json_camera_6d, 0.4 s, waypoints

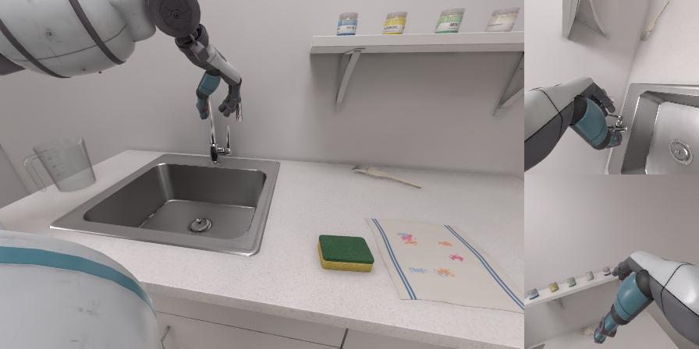R 592 -191 124, -45 11 89, 63 -67 40, 119, tips 21 -14 152, 30 130 154, 6 130 155. L -126 -174 568, -32 64 70, -71 33 -62, 47, tips 22 -24 153, 30 -91 155, 6 -91 155. Camera 522, 0 -89 -45
{"right": {"position": [0.592, -0.191, 0.124], "rotation": [-0.638, -0.737, -0.225, 0.628, -0.667, 0.401], "gripper": 0.119, "thumb": [0.021, -0.014, 0.152], "index": [0.030, 0.130, 0.154], "middle": [0.006, 0.130, 0.155]}, "left": {"position": [-0.126, -0.174, 0.568], "rotation": [0.629, 0.697, -0.344, -0.708, 0.331, -0.624], "gripper": 0.047, "thumb": [0.022, -0.024, 0.153], "index": [0.030, -0.091, 0.155], "middle": [0.006, -0.091, 0.155]}}

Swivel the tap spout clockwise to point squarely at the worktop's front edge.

{"right": {"position": [0.592, -0.191, 0.124], "rotation": [-0.638, -0.737, -0.225, 0.628, -0.667, 0.402], "gripper": 0.119, "thumb": [0.021, -0.014, 0.152], "index": [0.030, 0.130, 0.154], "middle": [0.006, 0.130, 0.155]}, "left": {"position": [-0.072, -0.287, 0.578], "rotation": [0.557, 0.758, -0.340, -0.752, 0.286, -0.595], "gripper": 0.046, "thumb": [0.022, -0.025, 0.153], "index": [0.030, -0.091, 0.155], "middle": [0.006, -0.092, 0.154]}}
